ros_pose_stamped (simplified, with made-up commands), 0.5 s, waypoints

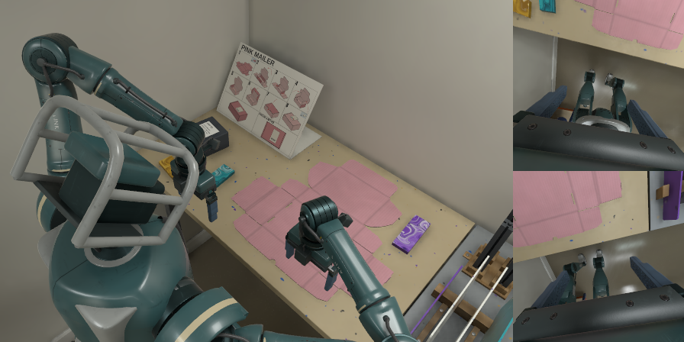R 369 -193 223, 0 0 -100, 0 -100 0, 110. L 272 97 297, 0 0 -100, 0 -100 0, 110. Base. Camera -91 -476 1089, 49 50 -71, 71 -70 1
right_pose: {position: {x: 0.3688, y: -0.1928, z: 0.2225}, orientation: {x: -1.000, y: 0.000, z: 0.000, w: 0.000}}
right_gripper: {position: 0.1100}
left_pose: {position: {x: 0.2720, y: 0.0973, z: 0.2974}, orientation: {x: 1.000, y: 0.001, z: 0.000, w: 0.000}}
left_gripper: {position: 0.1100}
base: {forward: 0.0000, left: 0.0000, turn_left: 0.000}

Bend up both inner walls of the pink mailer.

right_pose: {position: {x: 0.3692, y: -0.1934, z: 0.1419}, orientation: {x: -1.000, y: 0.000, z: 0.000, w: 0.000}}
left_pose: {position: {x: 0.2720, y: 0.0968, z: 0.2167}, orientation: {x: 1.000, y: 0.001, z: 0.000, w: 0.000}}
